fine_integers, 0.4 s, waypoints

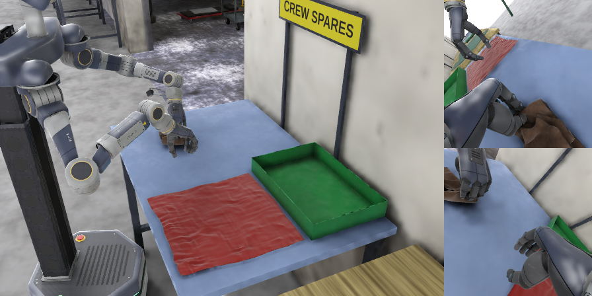R 492 -121 919, 0 0 -100, 77 64 0, 40, tips 15 19 124, 21 74 125, 4 74 125, -12 75 122, -28 77 109. L 449 117 850, 1 -1 -100, -5 100 -1, 1, tips 15 -33 123, 21 -48 125, 5 -49 125, -13 -47 122, -27 -49 109. Base. Camera 605 -1458 1724, 2 86 -51, 100 -4 -2
49210,-12051,91942,-13365,-28416,-13,4001,1502,1926,12428,2115,7424,12541,404,7431,12520,-1245,7494,12203,-2754,7672,10923,44910,11675,85048,-782,31334,-207,57,1472,-3302,12330,2114,-4784,12484,513,-4933,12530,-1290,-4725,12195,-2722,-4882,10945,0,0,0

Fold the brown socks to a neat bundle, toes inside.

48614,-14483,91844,-17174,-26265,-26,3980,1515,1903,12430,2112,7429,12539,407,7436,12517,-1242,7500,12201,-2747,7689,10922,43038,18115,89247,-3112,30929,-2625,0,1971,-6792,10733,1797,-2751,11468,482,-3730,11964,-1285,-4789,12186,-2756,-4930,10942,-21,-21,1
